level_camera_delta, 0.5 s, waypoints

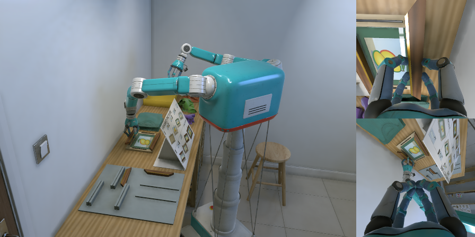R -18 681 1885, -41 81 -41, 9 -41 -91, 5, tips 0 -9 124, 9 0 123, 0 9 123, -9 0 123. L -263 1017 1731, 1 100 0, -81 0 -59, 33, tips 0 23 122, 24 0 122, 0 -24 123, -25 0 122. Base. Camera 1079, 2 46 89, 100 -4 0

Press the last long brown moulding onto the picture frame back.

R500500500500500500499t500500499i500500500m500499500r500500500 L500512515501504501485t500471481i459499468m500542466r541499469 B500500500
